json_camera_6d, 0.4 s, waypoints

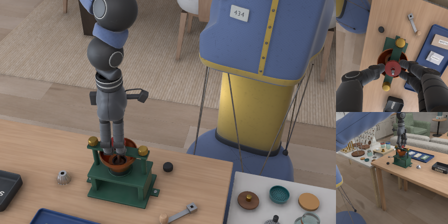R -129 70 1023, 1 74 67, -2 67 -74, 34, tips 0 -29 176, 15 28 178, -15 28 178. Camera 925, 0 -74 -67
{"arm": {"position": [-0.129, 0.070, 1.023], "rotation": [1.000, 0.009, -0.024, -0.024, 0.671, -0.741], "gripper": 0.034, "thumb": [0.000, -0.029, 0.176], "index": [0.015, 0.028, 0.178], "middle": [-0.015, 0.028, 0.178]}}

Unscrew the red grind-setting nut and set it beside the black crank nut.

{"arm": {"position": [-0.131, 0.070, 1.022], "rotation": [0.742, -0.455, 0.493, 0.670, 0.493, -0.555], "gripper": 0.019, "thumb": [0.000, -0.016, 0.172], "index": [0.015, 0.016, 0.174], "middle": [-0.015, 0.017, 0.175]}}
